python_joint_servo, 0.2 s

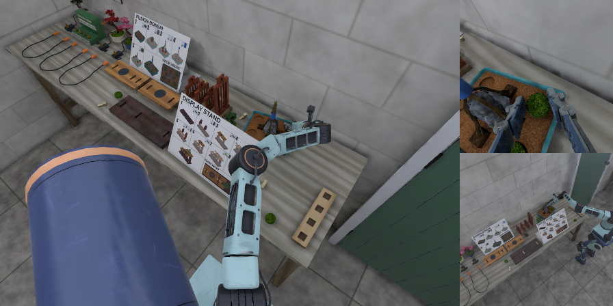R joints -38 83 -67 66 -55 -66 -93, 788 249 98, 48 56 -67, 76 -65 0, 40. Torso joints 380. Base. Camera -15 -9 1026, 45 35 -82, 60 -80 -1
arm.servo_j([-0.663, 1.452, -1.167, 1.147, -0.966, -1.150, -1.620])
arm.gripper.move(0.040)
torso.move(0.380)
base.move(0.000, 0.000, 0.000)

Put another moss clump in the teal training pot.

arm.servo_j([-0.657, 1.460, -1.164, 1.122, -0.966, -1.138, -1.608])
arm.gripper.move(0.031)
